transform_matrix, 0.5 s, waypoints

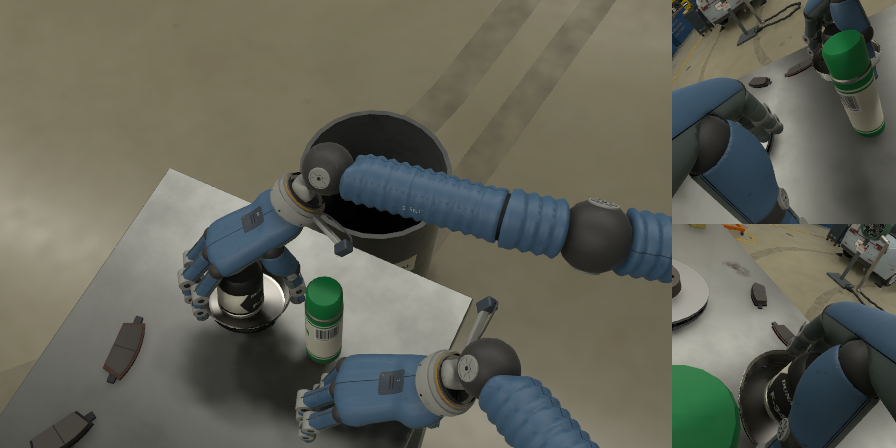R 1000 -219 995, 0 14 -99, 95 32 5, 138, tips 34 -11 197, 37 154 198, 7 153 200, -24 144 193. L 765 -18 1065, 0 0 -100, -100 0 0, 154, tips 26 17 196, 37 -167 199, 7 -168 200, -22 -169 194. Camera 782 519 2553, 5 -50 -86, -99 -12 2
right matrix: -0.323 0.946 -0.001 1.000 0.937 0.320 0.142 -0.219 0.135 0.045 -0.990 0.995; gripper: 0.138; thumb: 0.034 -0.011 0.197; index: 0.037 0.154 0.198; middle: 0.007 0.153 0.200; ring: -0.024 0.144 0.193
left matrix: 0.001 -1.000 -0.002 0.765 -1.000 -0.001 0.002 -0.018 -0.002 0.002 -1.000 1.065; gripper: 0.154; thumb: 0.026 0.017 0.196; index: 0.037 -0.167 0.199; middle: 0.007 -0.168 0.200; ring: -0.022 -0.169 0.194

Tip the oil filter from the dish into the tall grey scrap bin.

right matrix: -0.278 0.961 0.008 0.995 0.951 0.274 0.143 -0.250 0.135 0.047 -0.990 0.998; gripper: 0.123; thumb: 0.031 0.020 0.199; index: 0.037 0.138 0.200; middle: 0.007 0.144 0.200; ring: -0.022 0.132 0.193
left matrix: 0.001 -1.000 0.000 0.765 -1.000 -0.001 0.001 -0.018 -0.001 0.000 -1.000 1.065
